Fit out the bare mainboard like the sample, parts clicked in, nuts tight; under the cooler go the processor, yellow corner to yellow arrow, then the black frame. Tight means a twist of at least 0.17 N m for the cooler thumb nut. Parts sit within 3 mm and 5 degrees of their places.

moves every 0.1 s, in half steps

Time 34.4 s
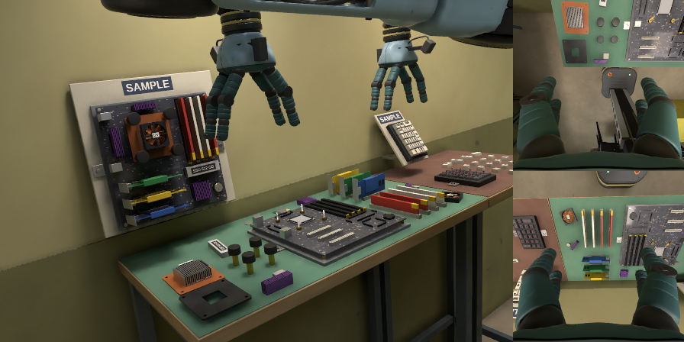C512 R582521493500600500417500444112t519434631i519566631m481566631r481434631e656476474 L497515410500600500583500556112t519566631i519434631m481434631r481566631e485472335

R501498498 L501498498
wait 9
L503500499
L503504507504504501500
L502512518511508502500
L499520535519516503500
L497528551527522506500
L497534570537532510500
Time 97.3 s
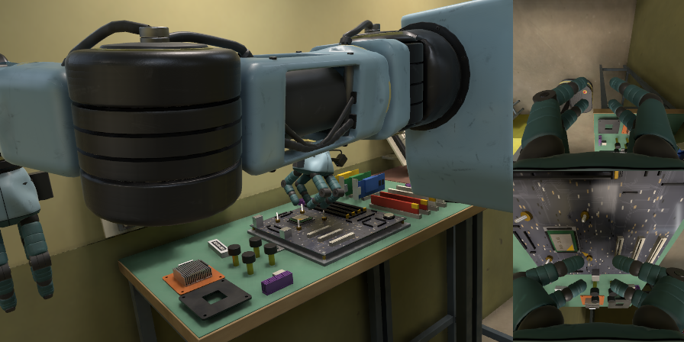C512 R521570461479597486557500418031t519476609i519524609m481523609r481476609e605508492 L428547358500600500444500583029t519523631i519477631m481477631r481523631e486503309

hold
hold
R511496502502494501500t500501500r500501500 L508498503500504500500t500508500i500492500m500492500r500508500
R516492511504488501500 L513500509500510500500t500520500i500481500m500481500r500519500
R532484524506472502500 L526504523500522500500t500530500i500470500m500470500r500530500
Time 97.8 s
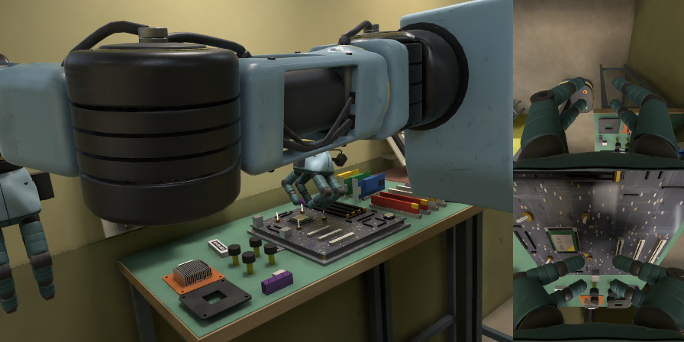C512 R522570461479597486559501419031t519477609i519524609m481523609r481477609e606508492 L429548359500600500445500584044t519530631i519471631m481471631r481529631e486503309

R550476537511456502500 L538508533500534500500t500528500i500471500m500471500r500529500
R571468552515438503500 L554512549500550500500
R588460566519422504500 L566516560500560500500
R600456577522410503500 L574520568500568500500
R607456581522404503500 L578526571500572500500
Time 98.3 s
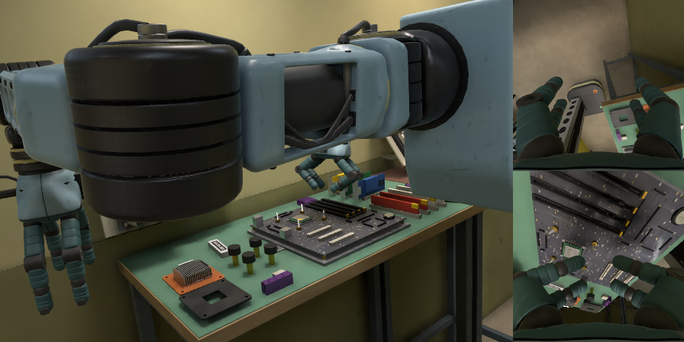C512 R535564472483598488586509450030t519477609i519524609m481523609r481477609e619504496 L438550368500600499475501597099t519558631i519443631m481443631r481557631e486502309

R610458583522400500500 L578530571501574498500e486504510
R612460585522398500500 L576534572501574498500e481506514
R613464586520396499500 L576538572501574498500
R615468587518394498500 L575542571503572499500
R615476587517394497500 L576546570503572499500
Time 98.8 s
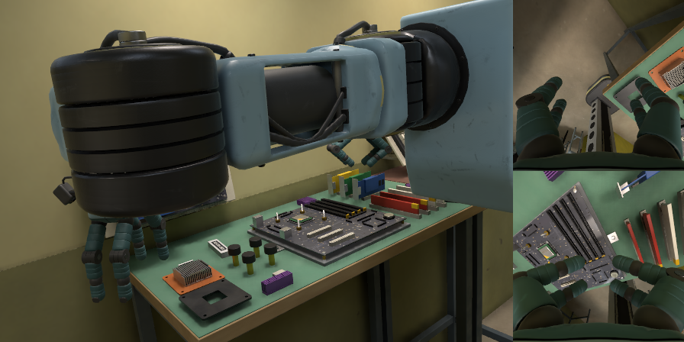C512 R556556488488599492598513518030t519477609i519524609m481523609r481477609e639501496 L453557383500600499525501597100t519558631i519442631m481442631r481558631e483503312

R617480588517394497500 L574548568503570499500
R617484588515394496500 L571552566501568498500
R617488588516392494500e577496473 L569552565500566500500
R615494587515394493500e568494472 L566554560500562500500
R612496585512396494500 L560552554501556498500
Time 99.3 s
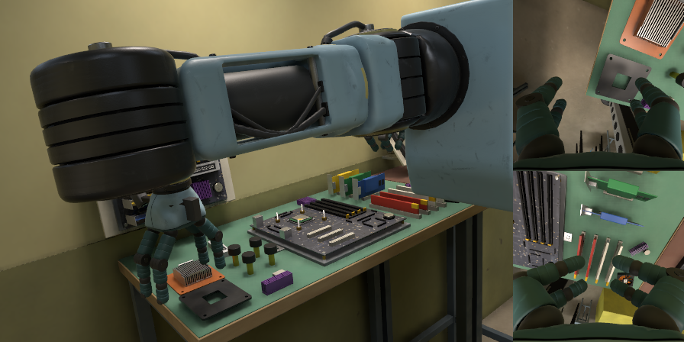C512 R579553506495600497561506579030t519477609i519524609m481523609r481477609e656501490 L467568396500600499566501575100t519558631i519442631m481442631r481558631e475503321

R600500577510408492500 L550546544503546499500
R585500564507422493500 L538536533503534499500
R561500545505442493500 L524526521502522501500
R541500528503460495500 L515516510500512500500
R523500516 L507508505500506500500
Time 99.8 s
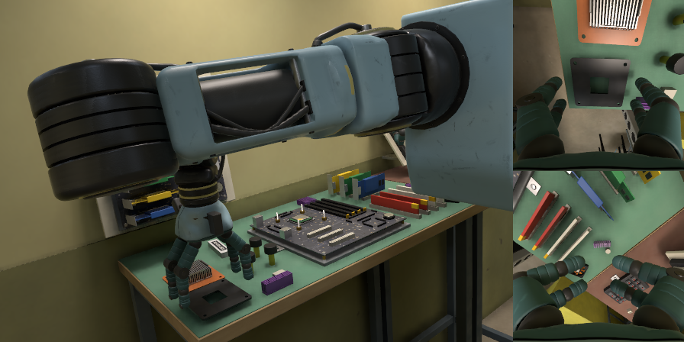C512 R595553518499600499514501599030t519477609i519524609m481523609r481477609e665501486 L474575403500600500582500558100t519558631i519442631m481442631r481558631e471505328

hold
hold
L501500498
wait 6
R499498497
hold
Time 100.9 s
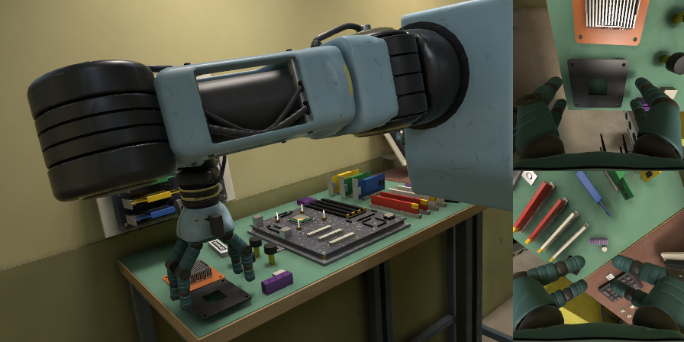C512 R596553519500600500510500599030t519477609i519524609m481523609r481477609e665501486 L474576403500600500582500557100t519558631i519442631m481442631r481558631e471505328

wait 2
L501502498
L500506500
L498512499
L498520499
L498524499
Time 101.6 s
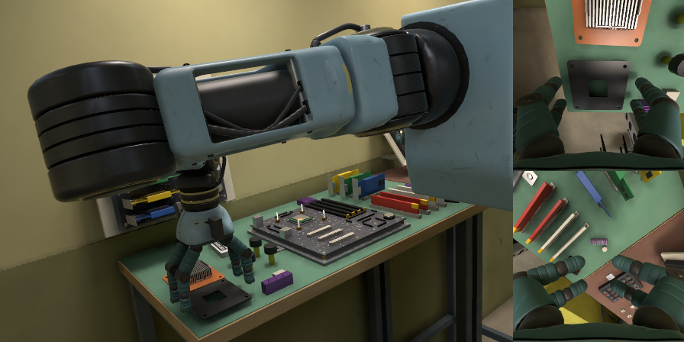C512 R596553519500600500510500599030t519477609i519524609m481523609r481477609e665501486 L474577403500600500582500557100t519558631i519442631m481442631r481558631e471505329

L501524498
L501518498
L501512498
hold
hold
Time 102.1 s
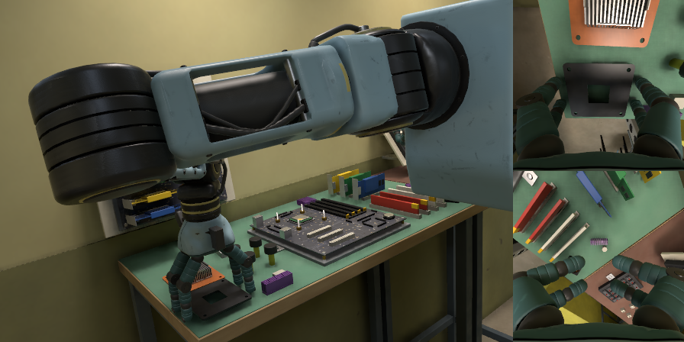C512 R596553519500600500510500599030t519477609i519524609m481523609r481477609e665501486 L474581403500600500582500557100t519558631i519442631m481442631r481558631e470506329

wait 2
Lt500495500i500504500m500504500r500496500
hold
Lt500495500i500504500m500504500r500496500
Lt500495500i500504500m500504500r500496500
Lt500495500i500504500m500504500r500496500
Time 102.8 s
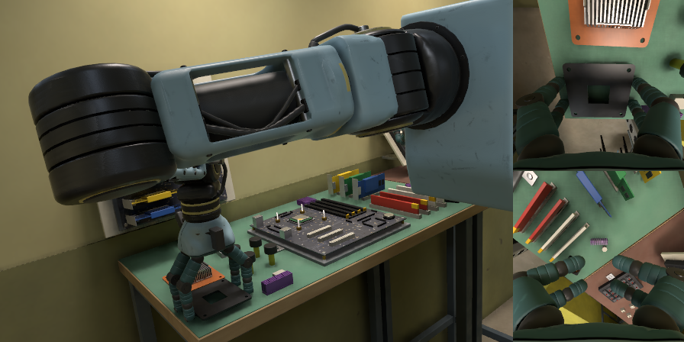C512 R596553519500600500510500599030t519477609i519524609m481523609r481477609e665501486 L474581403500600500582500557090t519552631i519447631m481447631r481553631e470506329

Lt500495500i500504500m500504500r500496500
Lt500501500i500499500m500499500r500496500
Lt500497500i500504500m500504500
Lt500491501i500513501m500513501r500489501
Lt500485501i500522501m500522501r500482501
L501496498t500484500i500523500m500523500r500478500
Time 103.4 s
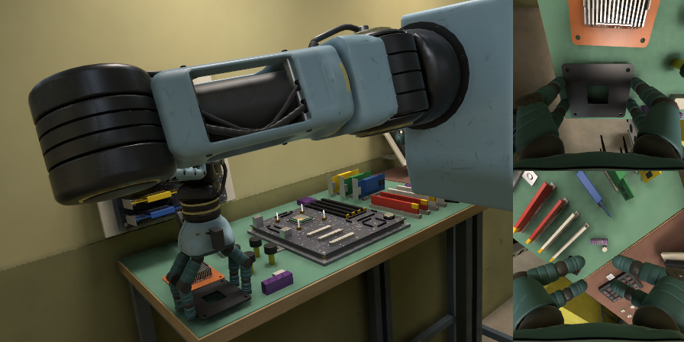C512 R596553519500600500510500599030t519477609i519524609m481523609r481477609e665501486 L474581403500600500582500557085t519550631i519448631m481449631r481550631e470506329

L501490498t500485500
L503480502
L506466509i500523500
L516454523
L526446543
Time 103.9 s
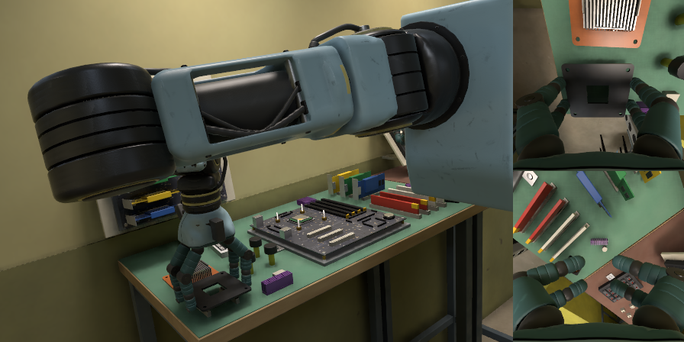C512 R596553519500600500510500599030t519477609i519524609m481523609r481477609e665501486 L475577404500600500582500557084t519549631i519449631m481449631r481550631e470505330

L542444566
L555450589e462502598
L567460607e461500626
L575472620e466496644
L579478625
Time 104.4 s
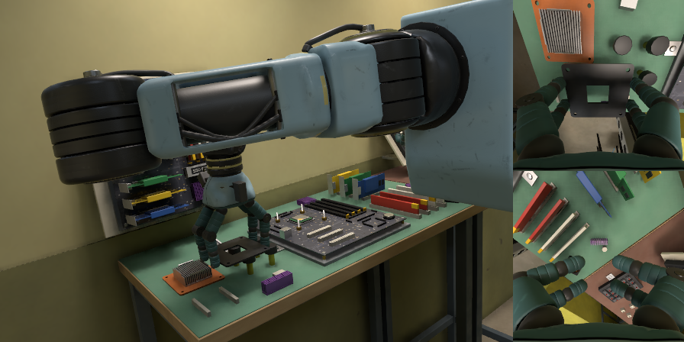C512 R596553519500600500510500599030t519477609i519524609m481523609r481477609e665501486 L485568421500600499582501557084t519549631i519449631m481449631r481550631e463506349

L581482629
L583486630
L582490632
L582496632
L582502632
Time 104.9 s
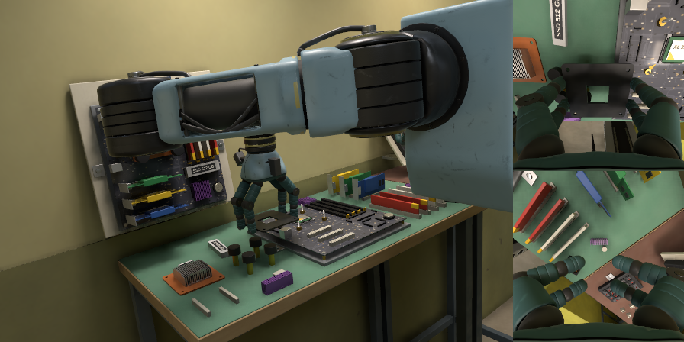C512 R596553519500600500510500599030t519477609i519524609m481523609r481477609e665501486 L501566447500600499582501557084t519549631i519449631m481449631r481550631e465506380

L581508626
L576512618
L565516603
L551520581
L535520556
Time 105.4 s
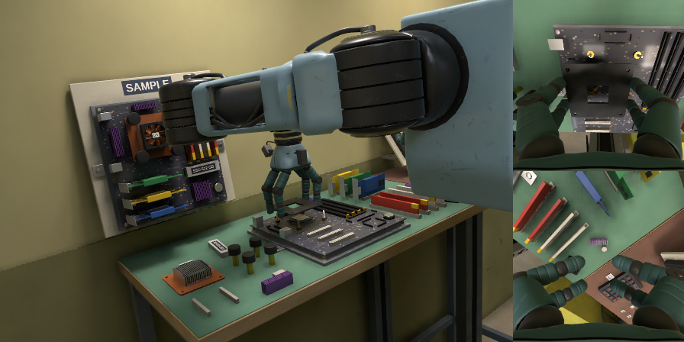C512 R596553519500600500510500599030t519477609i519524609m481523609r481477609e665501486 L515568470500600498582501557084t519549631i519449631m481449631r481550631e478508404

L518518530
L507512515
hold
L498502499503500499500
hold
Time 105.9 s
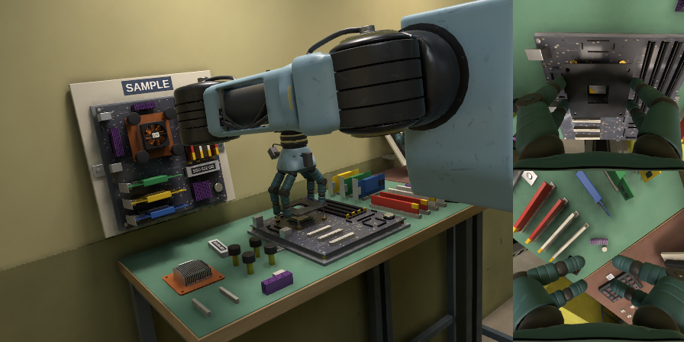C512 R596553519500600500510500599030t519477609i519524609m481523609r481477609e665501486 L518570475500600500582500557084t519549631i519449631m481449631r481550631e481509408

hold
L499500497
hold
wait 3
L496498495
hold
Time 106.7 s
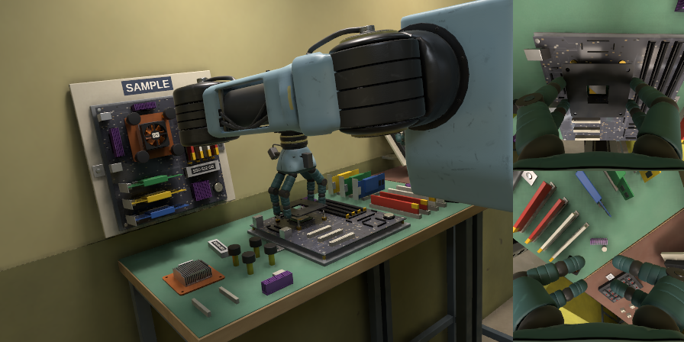C512 R596553519500600500510500599030t519477609i519524609m481523609r481477609e665501486 L518571475500600500582500557084t519549631i519449631m481449631r481550631e481509407

hold
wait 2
L499500497
L501504498500502500500
L501508498
L501512498
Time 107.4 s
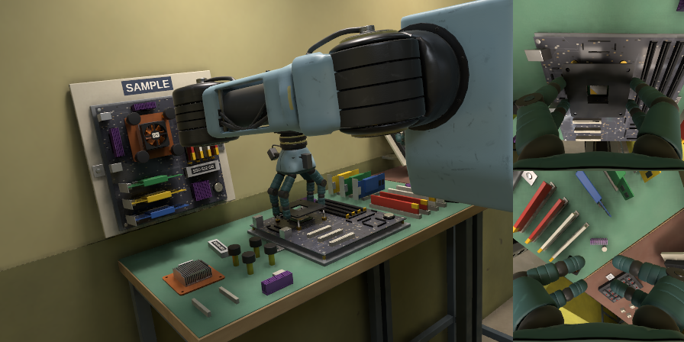C512 R596553519500600500510500599030t519477609i519524609m481523609r481477609e665501486 L517571475500600500583500556084t519549631i519449631m481449631r481550631e481510407

L500516500
L501518498
L501520498
L499522497
L499518497
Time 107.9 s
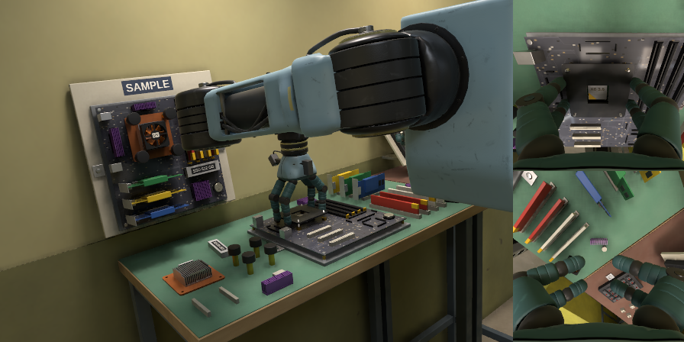C512 R596553519500600500510500599030t519477609i519524609m481523609r481477609e665501486 L517575475500600500583500556084t519549631i519449631m481449631r481550631e481511408

L499516497
hold
hold
hold
Rt500498503i500501503m500502503r500498503
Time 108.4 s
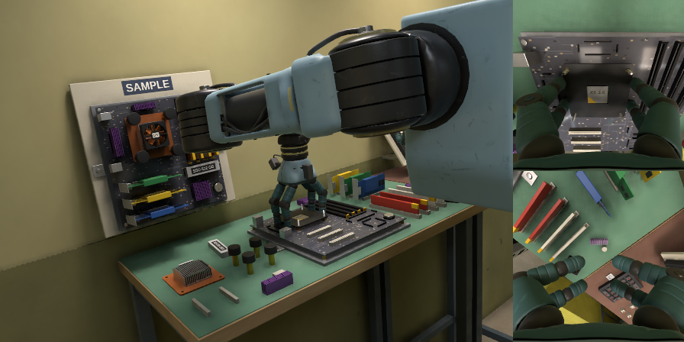C512 R596553519500600500510500599031t519477609i519524609m481523609r481477609e665501486 L517577475500600500583500556084t519549631i519449631m481449631r481550631e481512408

Rt500489513i500510513m500511513r500489513
Rt500475520i500526521m500526521r500473521
Rt500463518i500536519m500535519r500464519
Rt500468510i500532511m500532511r500468511
Rt500482502i500518503m500518503r500482503
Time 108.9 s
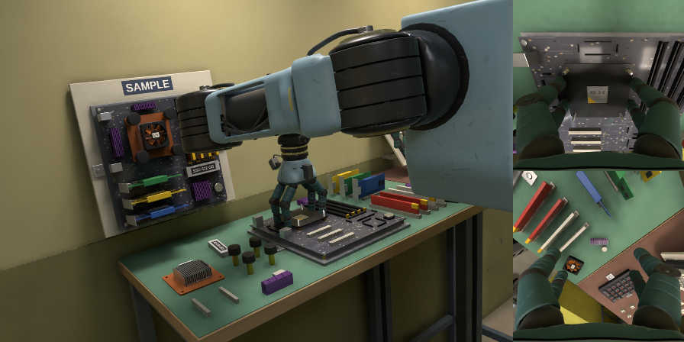C512 R596553519500600500510500599107t519437632i519560632m481560632r481440632e665501486 L517577475500600500583500556084t519549631i519449631m481449631r481550631e481512408

Rt500494500
Ri500504499m500504499r500496499
Rt500499500
R499500497t500512500i500489500m500489500r500511500 Lt500493501i500511501m500511501r500490501
R501504498t500512500i500488500m500488500 Lt500501500i500501500m500501500r500501500
R502510497t500511500i500488500m500489500r500512500 Lt500502500i500498500m500498500r500502500
R505516496499500497500t500510499i500490499m500490499r500510499 Lt500504500i500496500m500496500r500504500
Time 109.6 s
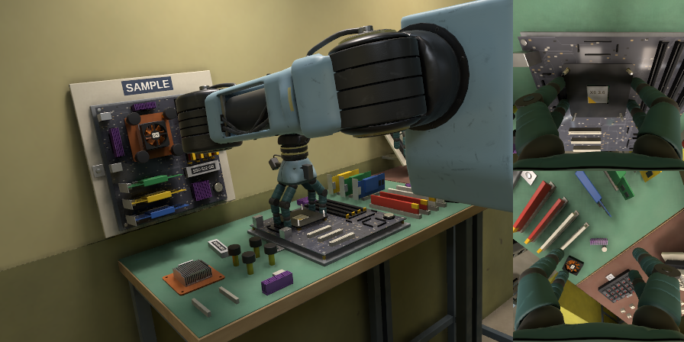C512 R596554519500600500510500599091t519446632i519553631m481554632r481447632e665502486 L517577475500600500583500556088t519551631i519447631m481448631r481551631e481512408

R507522497501500496500t500510500i500489500m500489500r500511500 Lt500504500i500496500m500496500r500504500
R509530497499500494500t500511500i500489500m500489500r500511500 Lt500503500
R509534497500500493500t500511500i500488500m500488500r500512500 L499498497i500498500m500497500
R509538497t500500499i500499500m500499500r500501500 L498492496i500498500r500502500
R509538497500498493500t500504500i500493500m500493500r500507500 L497480493500496500500i500497500m500497500r500502500
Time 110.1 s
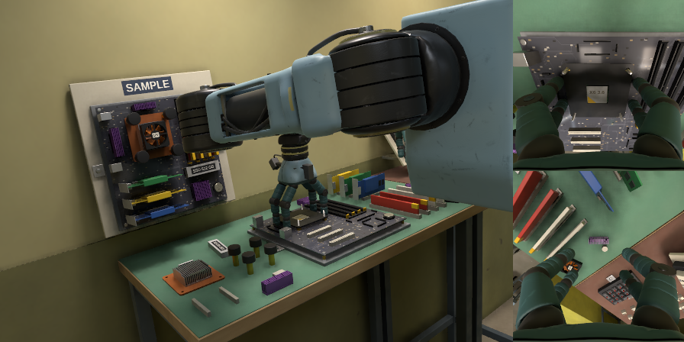C512 R598560519504600500510500599063t519460631i519540631m481540631r481461631e665503486 L518577475500600500583500556094t519555631i519444631m481445631r481555631e481512408

R509538497t500505500i500495500m500496500r500505500 L494468491500488500500r500501500
R509538497499500494500t500505500i500495500r500505500 L491458482500474500500m500497500r500499500
R508538496499500494500t500501500i500499500m500499500r500501500 L485454473500454500500t500501500i500501500m500501500r500499500
R508538496t500504499i500493499m500493499r500507499 L480452462500434500500
R507534497501500496500t500501500i500499500m500499500r500501500 L473454452500414500500i500502500e467476460
